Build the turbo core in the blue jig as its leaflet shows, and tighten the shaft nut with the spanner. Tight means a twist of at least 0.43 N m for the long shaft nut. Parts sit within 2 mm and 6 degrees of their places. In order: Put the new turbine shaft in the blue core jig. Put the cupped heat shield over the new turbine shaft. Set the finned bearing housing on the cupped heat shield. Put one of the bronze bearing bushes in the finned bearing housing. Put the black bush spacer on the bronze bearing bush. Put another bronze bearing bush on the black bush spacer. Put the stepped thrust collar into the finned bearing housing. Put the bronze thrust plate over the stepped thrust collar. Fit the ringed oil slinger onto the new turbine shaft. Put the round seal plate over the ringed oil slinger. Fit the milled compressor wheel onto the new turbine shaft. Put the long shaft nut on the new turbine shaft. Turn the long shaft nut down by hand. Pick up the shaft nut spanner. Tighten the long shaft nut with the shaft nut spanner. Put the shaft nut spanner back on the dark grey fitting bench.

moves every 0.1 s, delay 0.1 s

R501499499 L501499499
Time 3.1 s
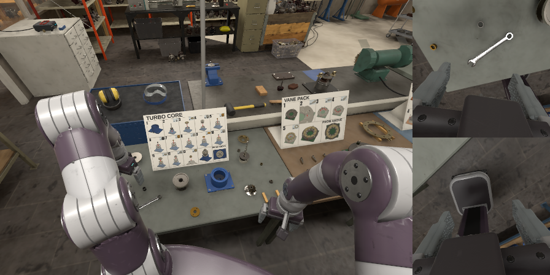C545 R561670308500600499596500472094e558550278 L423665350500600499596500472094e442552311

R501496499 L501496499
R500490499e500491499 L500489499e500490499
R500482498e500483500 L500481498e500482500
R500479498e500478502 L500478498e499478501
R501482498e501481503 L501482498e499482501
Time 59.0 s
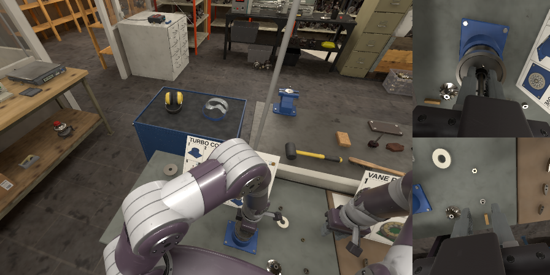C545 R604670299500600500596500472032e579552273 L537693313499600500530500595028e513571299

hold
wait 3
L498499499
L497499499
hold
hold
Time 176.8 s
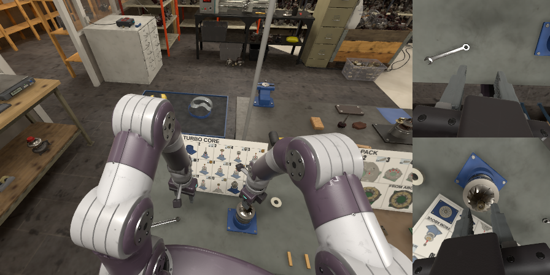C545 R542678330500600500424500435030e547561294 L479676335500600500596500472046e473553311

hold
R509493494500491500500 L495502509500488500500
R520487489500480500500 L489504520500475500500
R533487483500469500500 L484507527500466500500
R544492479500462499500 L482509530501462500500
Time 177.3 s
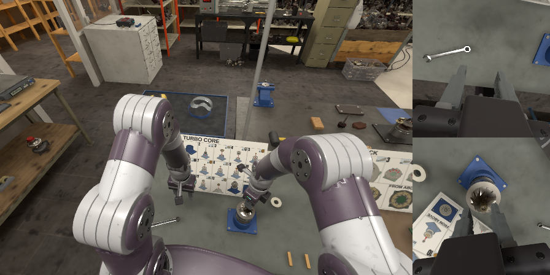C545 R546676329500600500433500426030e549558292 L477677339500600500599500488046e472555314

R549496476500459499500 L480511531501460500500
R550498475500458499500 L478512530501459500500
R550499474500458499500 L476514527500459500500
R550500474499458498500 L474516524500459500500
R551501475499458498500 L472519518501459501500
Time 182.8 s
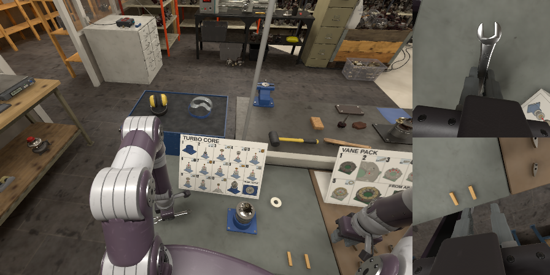C545 R614676296500600500596500472030e588557274 L462706330499600500476500597013e463579330

Re499500500 L543465498e536467481
L544465497e530469474
L545465496e527472464
L546466494
L547466492
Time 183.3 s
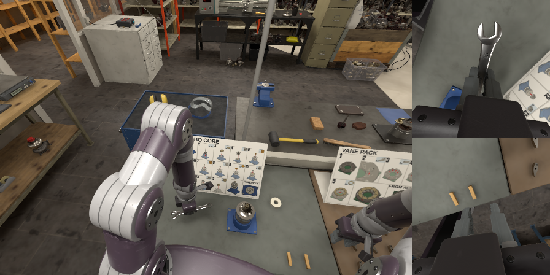C546 R613676296500600500596500472030e588557273 L485689328500600500476500597013e481562317

L547469489499501498500
L545473489499508498500
L543475488499517499500
L540478487499528499500
L538481487499537499500
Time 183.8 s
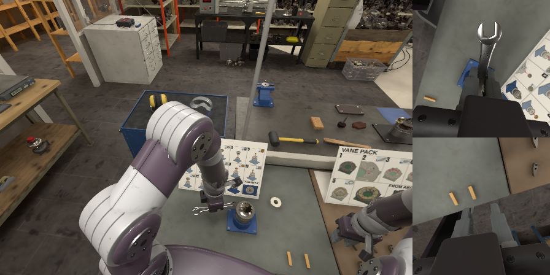C545 R614676296500600500596500472030e588557274 L506675325499600501483499599013e490552302

L536485485499541499500
L535487484500542499500
L536491483500542499500
L536497482500542500500
L534507482500542500500
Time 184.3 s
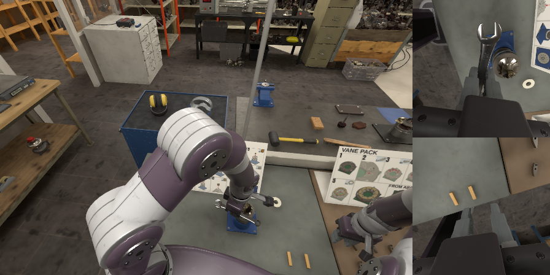C545 R614676296500600500596500472030e588557274 L527667317499600501554500584013e496550294

L530516482499542499500
L523526485499542499500
L516532489500542499500
L509534494500539499500
L503530497500533499500
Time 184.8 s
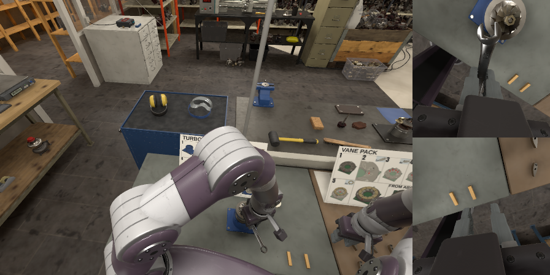C545 R613676296500600500596500472030e587557274 L541677309499600500597501525013e509559293

L500519498500520499500
hold
hold
hold
hold
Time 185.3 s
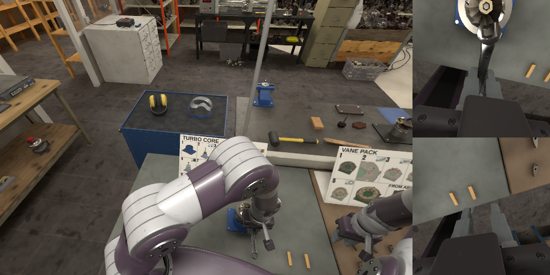C545 R613676296500600500596500472030e587557274 L542686308500600500600500494013e513565295

hold
L498499500
hold
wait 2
L497500503
L496501507
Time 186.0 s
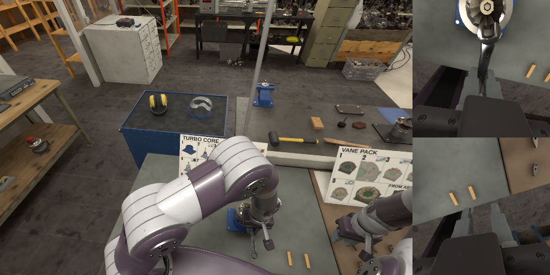C545 R613676296500600500596500472030e587557274 L542686309500600500600500494013e513565295

L496501509
L496500509
L497499507
L497499506
L497499505
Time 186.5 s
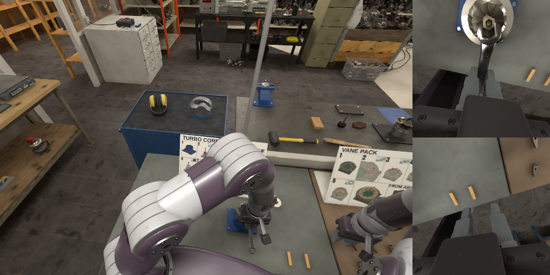C545 R613676296500600500596500472030e587557274 L541686313500600500600500494013e513566297

L498499503
L498499501
hold
hold
hold
L496499500500506500500
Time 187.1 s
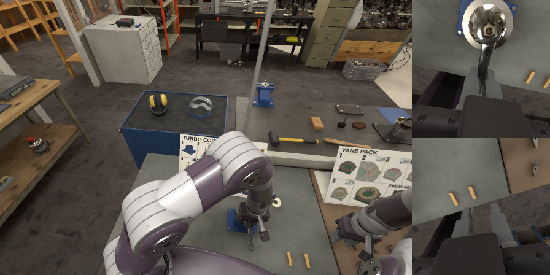C545 R613676296500600500596500472030e587557274 L540686315500600500600500494013e512566299

L492499500500511500500
L490499500500513500500
L490499501500514501500
L490499501500514501500
L491499501501514501500
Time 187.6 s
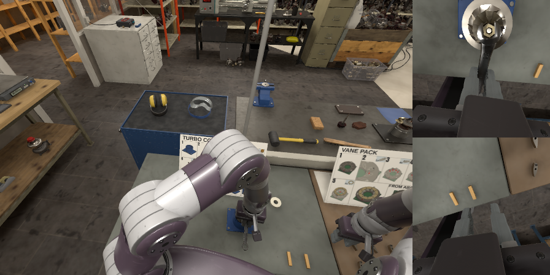C545 R613676296500600500596500472030e587557274 L537686315501600500597499477013e511565299

L490499502501514501500
L490498502500514501500
L490498503500514501500
L491498503500514501500
L493498502501509501500
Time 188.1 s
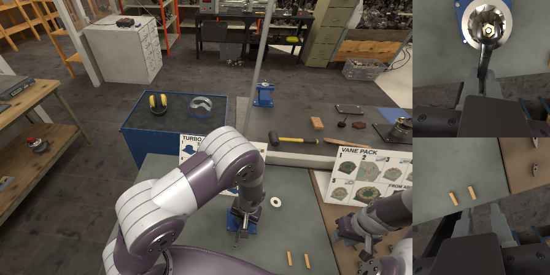C545 R613676296500600500596500472030e587557274 L534686316501600500590499457013e508565300

hold
hold
L500498499500497501500
L503498497500492501500
L505499497501489500500
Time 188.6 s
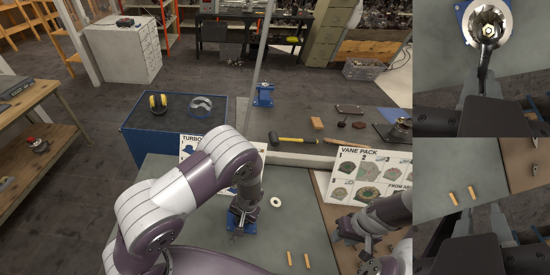C545 R613676296500600500596500472030e587557274 L532686317500600500586500449013e508564301

L505499496501489499500
L503499495500492499500
L500499495
L498499494
L498499492
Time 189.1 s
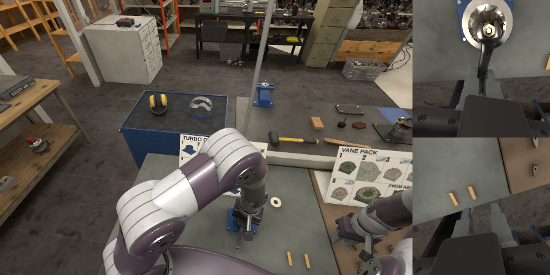C545 R613676296500600500596500472030e587557274 L535686315500600500593500463013e510565299

hold
hold
hold
hold
L498499493
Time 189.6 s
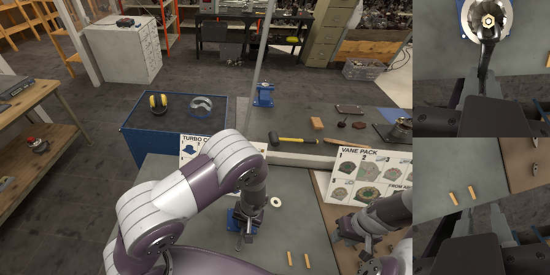C545 R613676296500600500596500472030e587557274 L535686313500600500593500463013e510564298

L497497488500499500500
L497484490500492500500
L497470498500483500500
L494457508499474500500
L491452516499469500500
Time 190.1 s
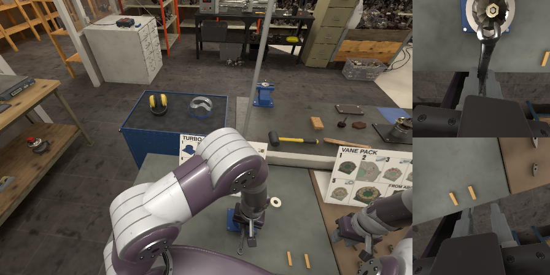C545 R613676296500600500596500472030e587557274 L534680310500600501597500474013e507559295

L486455526500467500500
L481462535500467501500
L474474541500467501500
L469487544500467501500
L463500543500466501500
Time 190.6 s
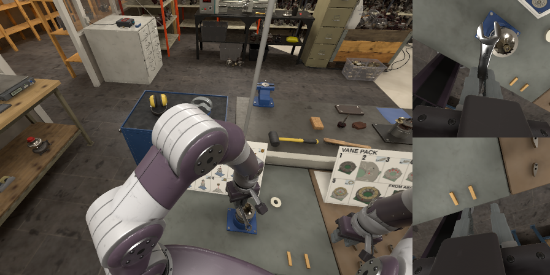C545 R613676296500600500596500472030e588557274 L528661323501600500597500526013e493548296

L460509541501465501500
L457518534501466501500
L455523529501466500500
L454528522501466500500
L454531516501466501500
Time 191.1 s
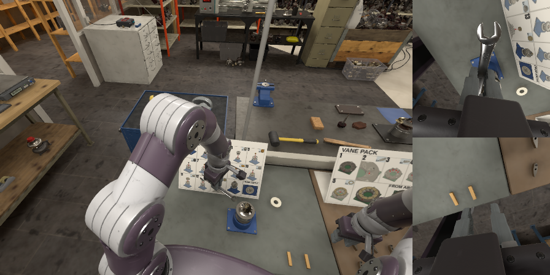C545 R613676296500600500596500472030e588557273 L507666344501600499560501580013e485552308

L454533510501467501500
L454534505501466501500
L454536499501466501500
L455536495501468501500
L455536490501474501500
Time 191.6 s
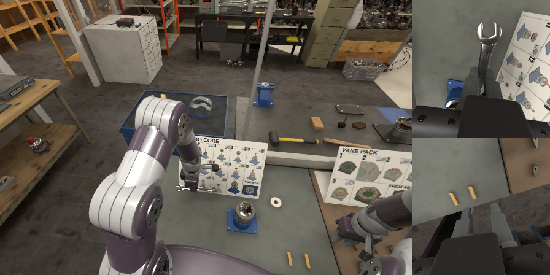C545 R614676296500600500596500472030e588557273 L484683348500600499504501600013e476562321

L456536486501482501500
L457536482501491501500
Re499500500 L459535480500497500500e469529520
Re498501500 L461535477e466530522
L462535475500500500500e464534515
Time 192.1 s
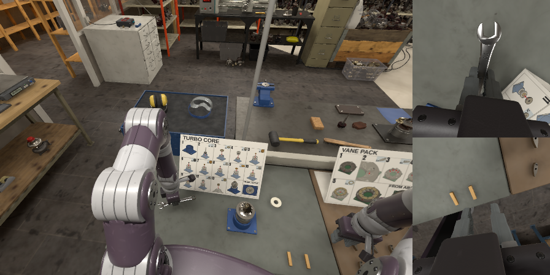C545 R614676296500600500596500472030e588557273 L465701342500600500476500597013e463575332

L463536474e461536508
Re500499501 L467535473e464538503
L477532479e473535503
Re501500501 L488528487e486530503
L496519493
